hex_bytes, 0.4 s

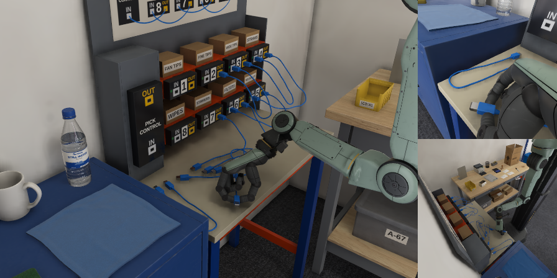R 88 696 890, -7 88 -46, -99 1 17, 1, tips 20 41 129, 25 68 131, 8 54 76, -14 52 67. Base. Camera 714, 1 48 88, 100 -2 0

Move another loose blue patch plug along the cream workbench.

7E38A390680B7E37D2FFF800800800800800800800800800800800800800800800
